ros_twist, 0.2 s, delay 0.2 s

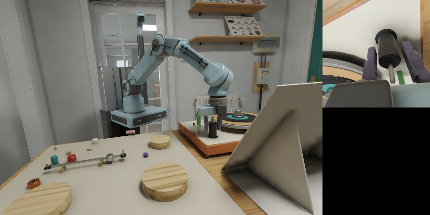R 697 -16 90, 0 0 -100, -66 -75 0, 38. Base. Camera 968 -548 287, -73 65 -19, 67 74 -5

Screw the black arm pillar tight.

twist: {linear: {x: -0.037, y: 0.002, z: 0.003}, angular: {x: 0.00, y: 0.00, z: 2.16}}
gripper: {position: 0.038}
cmd_vel: {linear: {x: 0.000, y: 0.000}, angular: {z: 0.00}}
